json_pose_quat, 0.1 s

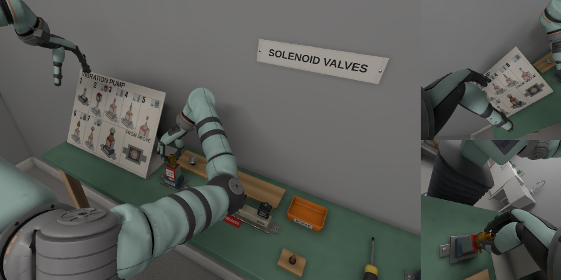R 468 -60 108, 0 0 -100, -71 70 0, 16, tips 13 25 104, 20 53 105, 4 54 105. L 359 154 370, 0 0 -100, -98 -19 0, 81, tips 13 10 103, 18 -89 104, 3 -90 105. Base. Camera -1 -476 617, 70 41 -58, 51 -86 1
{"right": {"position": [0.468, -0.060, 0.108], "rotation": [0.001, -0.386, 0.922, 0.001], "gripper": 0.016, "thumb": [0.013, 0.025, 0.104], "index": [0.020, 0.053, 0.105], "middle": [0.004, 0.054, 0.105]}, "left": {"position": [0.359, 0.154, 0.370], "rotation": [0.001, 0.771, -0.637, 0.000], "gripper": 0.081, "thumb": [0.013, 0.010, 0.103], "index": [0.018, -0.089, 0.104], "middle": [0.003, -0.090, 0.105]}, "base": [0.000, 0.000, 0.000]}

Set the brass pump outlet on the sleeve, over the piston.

{"right": {"position": [0.468, -0.059, 0.106], "rotation": [0.000, -0.254, 0.967, 0.000], "gripper": 0.001, "thumb": [0.013, 0.044, 0.098], "index": [0.019, 0.045, 0.102], "middle": [0.005, 0.045, 0.102]}, "left": {"position": [0.360, 0.154, 0.369], "rotation": [0.001, 0.771, -0.637, -0.001]}}
